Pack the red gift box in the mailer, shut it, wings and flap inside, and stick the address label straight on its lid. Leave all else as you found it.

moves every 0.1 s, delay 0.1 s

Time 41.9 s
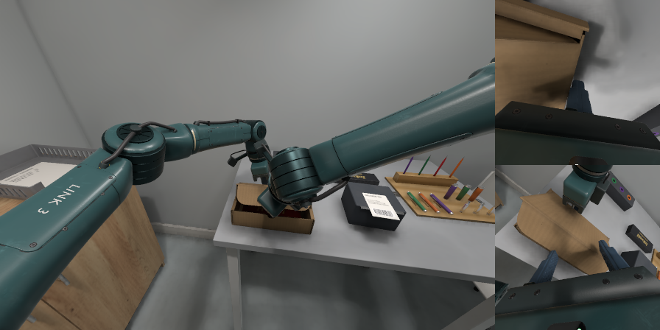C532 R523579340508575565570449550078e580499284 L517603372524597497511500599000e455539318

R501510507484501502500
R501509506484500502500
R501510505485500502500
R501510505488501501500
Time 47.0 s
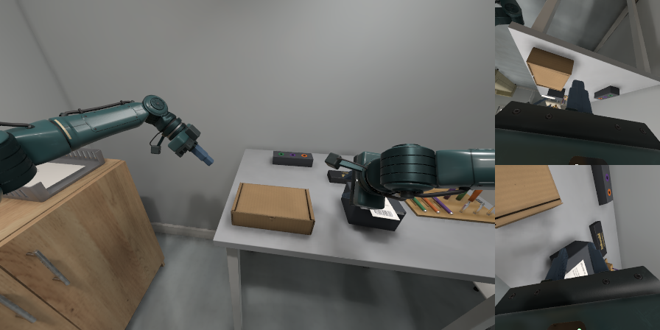C532 R571578348512568572517427566039e619517267 L471578375564577500499500600000e405537307

R530496502512493494500e525529469
R523497502509495496500e517525476
R513498502505497498500
hold
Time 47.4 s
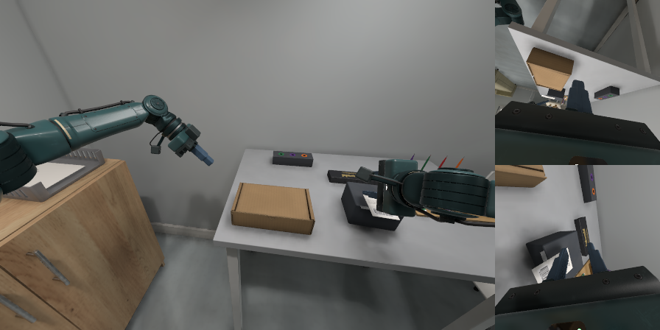C532 R582577348508555583506417555036e630530254 L471578375564577500499500600000e405537307

R500499500
hold
B499500499
B492505490
B479513476
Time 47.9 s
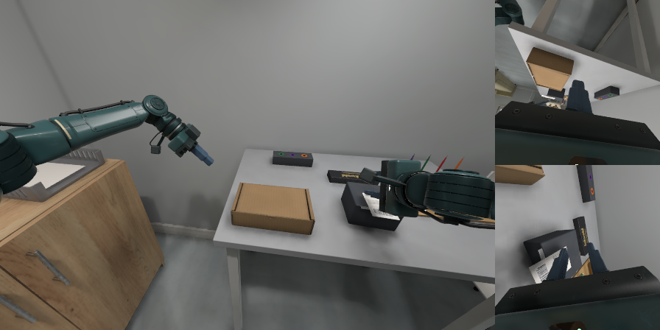C532 R583577348508555583505416554036e631531252 L471578375564577500499500600000e405537307

B469521464
B466522461
B473518469
B486509484
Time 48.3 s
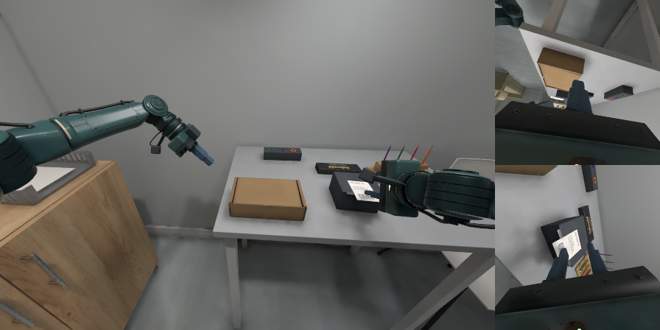C532 R583577349508554583505416554036e631531253 L471578375564577500499500600000e406537307

hold
R501502502500500500500
hold
hold
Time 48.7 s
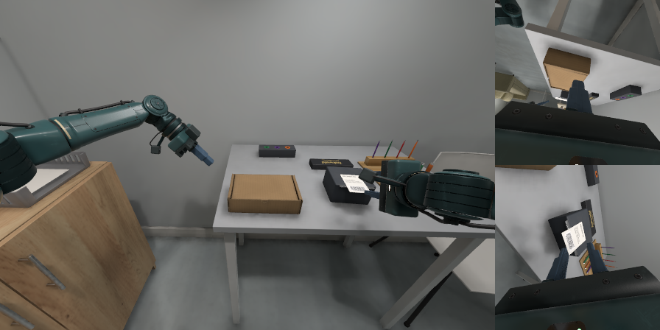C532 R583577348508554583505416554036e631531252 L471578375564577500499500600000e405537306

hold
hold
R501505502
R502511504500500500497
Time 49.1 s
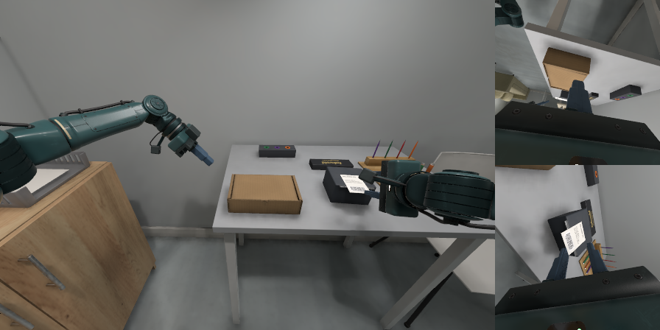C532 R583577349508554584505416554036e631531252 L471578375564577500499500600000e405537307

R502517507
R503519509500500500496
R503517511
R502514512
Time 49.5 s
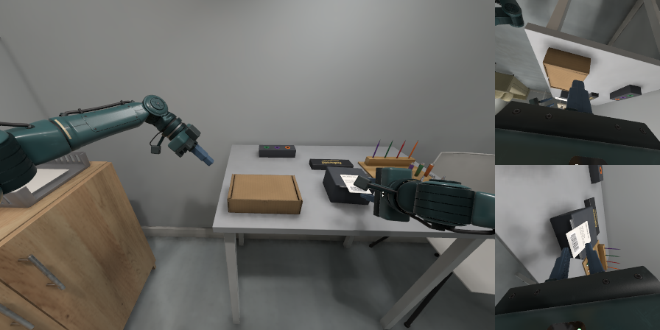C532 R584584352508554584505416554030e631533255 L471578375564577500499500600000e405537307

R501510511
R501506509500500501484
R501501505
R500497502
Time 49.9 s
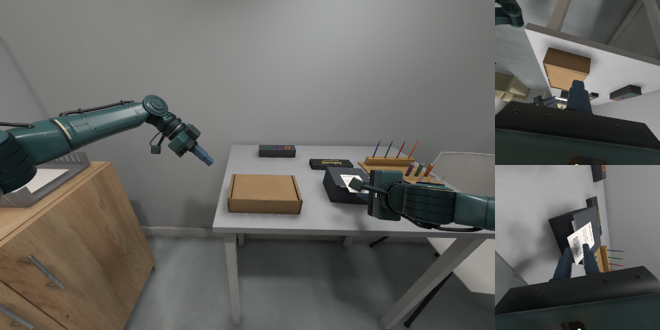C532 R585588356508554584506416554017e629535259 L471578375564577500499500600000e405537307

hold
R500498500
hold
R500500500500500500486
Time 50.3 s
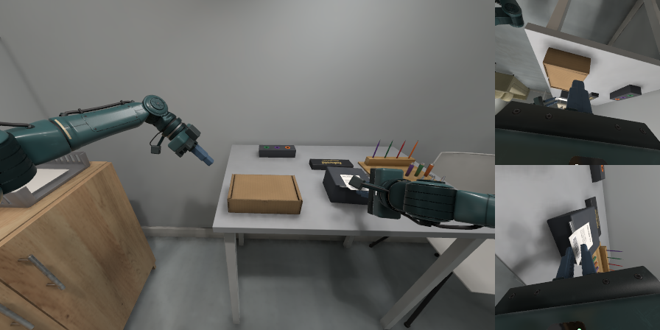C532 R584587356508554584506416554014e629535259 L471578375564577500499500600000e405537307

hold
hold
hold
hold
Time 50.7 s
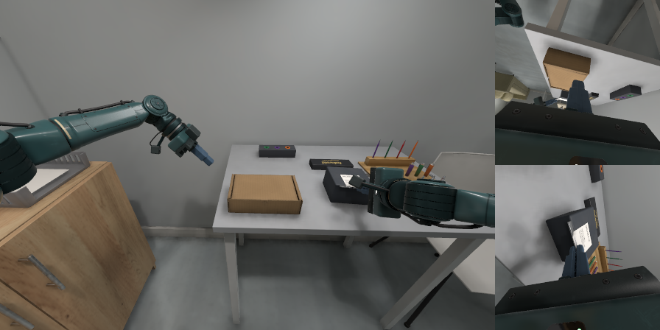C532 R584587357508554584505416554000e629535259 L471578375564577500499500600000e405537307

hold
hold
hold
R500499498
R500497497
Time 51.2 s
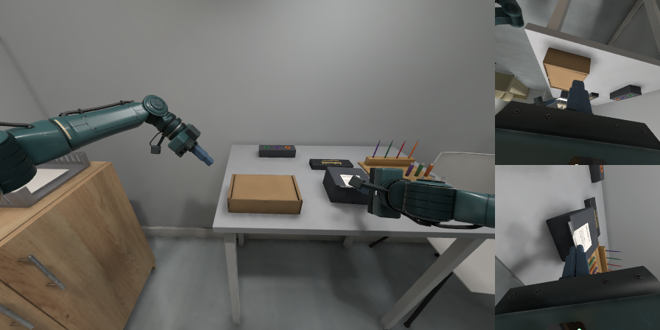C532 R584587357508554584505416554000e629535259 L471578375564577500499500600000e405537307

R500493494
R500490494e501494495
R499489493
R499488492
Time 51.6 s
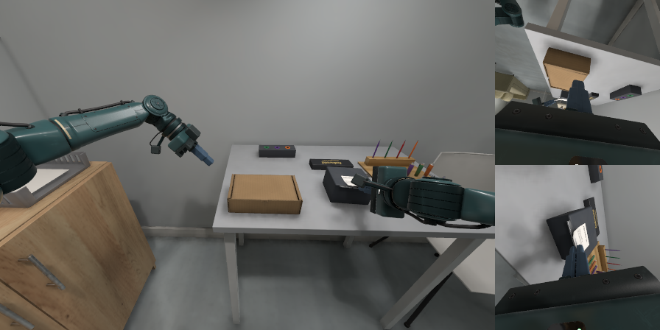C532 R584584355508554584506416554000e630534257 L471578375564577500499500600000e405537307

R499488491
R498488490
R496487490
R492486492
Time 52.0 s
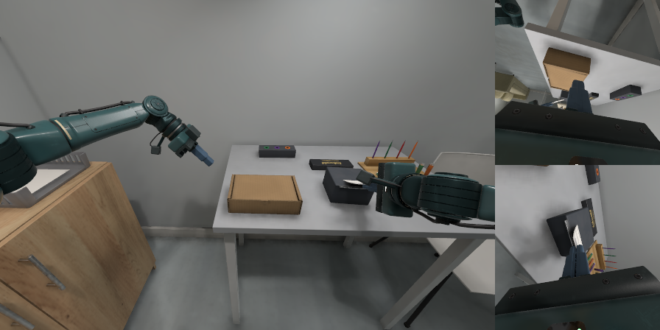C532 R584579351508554584506416554000e631532253 L471578375564577500499500600000e405537307

R486485495
R480485499
R474488502e488485519
R469492505e484484525
